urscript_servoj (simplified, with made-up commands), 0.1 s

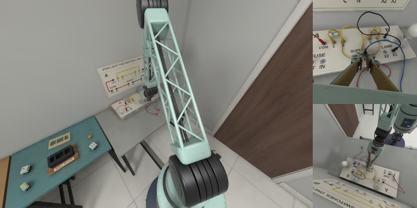R joints 24 50 127 -9 -36 1, 782 -306 883, 61 -18 -77, -29 -96 0, 11. Torso joints 197. Base. Camera 42 157 1631, 55 -47 -69, -65 -76 0
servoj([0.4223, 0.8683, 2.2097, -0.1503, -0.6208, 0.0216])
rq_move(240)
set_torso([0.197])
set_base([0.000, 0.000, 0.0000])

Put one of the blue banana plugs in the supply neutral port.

servoj([0.4221, 0.8813, 2.2038, -0.1493, -0.6211, 0.0207])
rq_move(255)
set_base([0.000, 0.000, -0.0001])
